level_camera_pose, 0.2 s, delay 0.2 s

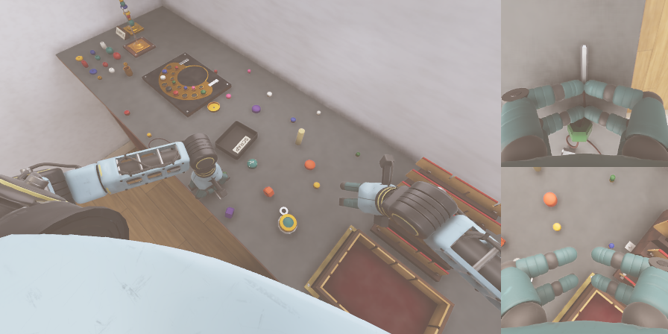R 275 540 233, 4 87 50, 100 0 -8, 14, tips 19 -15 109, 19 15 109, -19 15 109, -19 -15 109. L -129 680 316, -4 100 5, -78 0 -62, 0, tips 19 7 109, 19 -8 109, -19 -6 112, -19 7 112. Base. Head 22 60. Camera 675, 0 87 50, 100 0 0
R569635308504587550600500492014t500500500i500500500m500500500r500500500 L468670329496600505422500438000t500500500i500500500m500500500r500500500 B500500500 E500500

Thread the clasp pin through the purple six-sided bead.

Lt500496498i500506497m500506494r500494494
